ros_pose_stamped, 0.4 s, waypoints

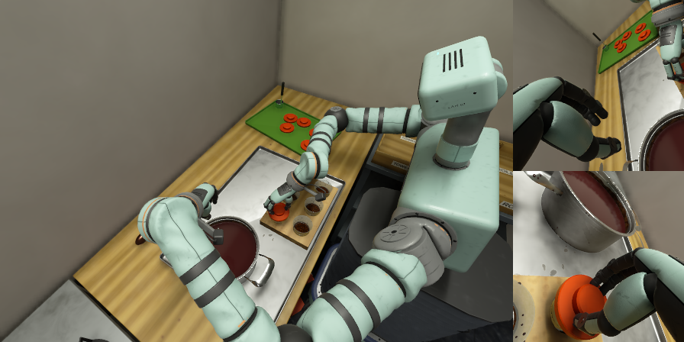R 425 170 80, 0 0 -100, 69 72 0, 34, tips 13 14 105, 18 61 105, 3 61 105. L 521 358 264, 10 -14 -98, -37 91 -17, 27, tips 12 -19 105, 17 -58 105, 4 -59 105. Base. Camera 246 563 772, 36 -54 -76, -84 -54 -2
right_pose: {position: {x: 0.4252, y: 0.1695, z: 0.0799}, orientation: {x: -0.373, y: -0.928, z: 0.000, w: 0.001}}
right_gripper: {position: 0.0341}
right_thumb: {thumb_x: 0.0126, thumb_y: 0.0141, thumb_z: 0.1045}
right_index: {index_x: 0.0177, index_y: 0.0611, index_z: 0.1052}
right_middle: {middle_x: 0.0030, middle_y: 0.0607, middle_z: 0.1053}
left_pose: {position: {x: 0.5206, y: 0.3580, z: 0.2642}, orientation: {x: -0.194, y: 0.977, z: -0.081, w: 0.037}}
left_gripper: {position: 0.0266}
left_thumb: {thumb_x: 0.0124, thumb_y: -0.0195, thumb_z: 0.1048}
left_index: {index_x: 0.0175, index_y: -0.0585, index_z: 0.1054}
left_middle: {middle_x: 0.0036, middle_y: -0.0588, middle_z: 0.1051}
base: {forward: 0.0000, left: 0.0000, turn_left: 0.000}

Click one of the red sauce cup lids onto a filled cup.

right_pose: {position: {x: 0.4255, y: 0.1698, z: 0.0813}, orientation: {x: -0.373, y: -0.928, z: 0.000, w: 0.001}}
right_gripper: {position: 0.0403}
right_thumb: {thumb_x: 0.0126, thumb_y: 0.0107, thumb_z: 0.1046}
right_index: {index_x: 0.0178, index_y: 0.0647, index_z: 0.1054}
right_middle: {middle_x: 0.0033, middle_y: 0.0642, middle_z: 0.1054}
left_pose: {position: {x: 0.5205, y: 0.3581, z: 0.2642}, orientation: {x: -0.195, y: 0.977, z: -0.083, w: 0.038}}
left_gripper: {position: 0.0262}
left_thumb: {thumb_x: 0.0124, thumb_y: -0.0196, thumb_z: 0.1048}
left_index: {index_x: 0.0168, index_y: -0.0584, index_z: 0.1052}
left_middle: {middle_x: 0.0036, middle_y: -0.0589, middle_z: 0.1051}
base: {forward: -0.0001, left: -0.0005, turn_left: 0.000}
